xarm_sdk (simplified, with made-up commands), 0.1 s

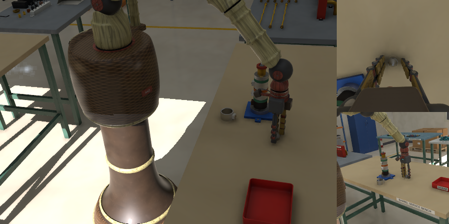R 733 165 23, 0 0 -100, 23 -97 0, 52. Base. Camera 1309 -980 978, -59 59 -55, 74 66 -9
arm.set_servo_cartesian([732.6, 164.9, 22.7, 179.8, -0.1, 13.1])
arm.set_gripper_position(336)
base.move(0.0, 0.0, 0.0)

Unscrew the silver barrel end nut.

arm.set_servo_cartesian([725.6, 167.6, 47.2, 180.2, -0.1, 2.6])
arm.set_gripper_position(503)
base.move(0.1, 0.0, 0.0)
